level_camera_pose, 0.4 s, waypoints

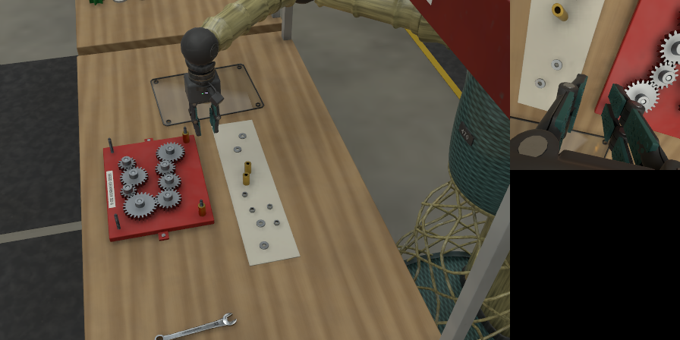R -125 976 1148, 0 100 0, -96 0 -27, 32. Base. Camera 1090, 0 71 71, 100 0 0
R469744537500600500404500473032 B500500500

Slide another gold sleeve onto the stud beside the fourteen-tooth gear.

R489746524501600500401501483033
